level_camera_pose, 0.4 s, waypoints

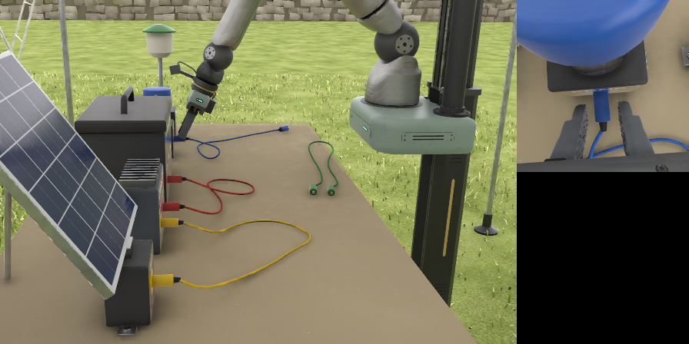R -194 387 1538, -42 91 -4, -10 0 100, 30. Base. Camera 1230, 1 31 95, 100 -2 0
R452597634458591496490500600030 B500500500

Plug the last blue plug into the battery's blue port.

R466590646451587511522500598030
